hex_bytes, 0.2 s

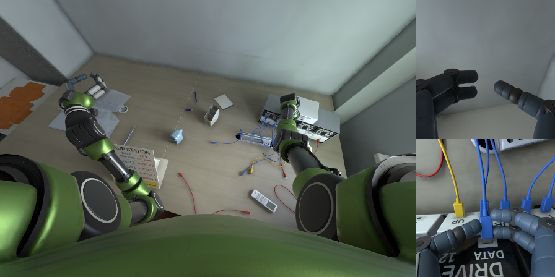R 509 820 536, -2 100 6, -93 -4 36, 10, tips 0 -13 127, 12 14 131, -12 14 128. L -435 341 443, 9 -14 99, -99 -11 8, 20, tips 0 19 129, 12 -18 130, -12 -18 130. Base. Head 0 62. Camera 1654, -1 89 46, 100 1 0

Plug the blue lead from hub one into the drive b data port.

80980182480380B804FFF800800800800800800800800800800800800800800800D7C800800800800800800800800800800800800800800
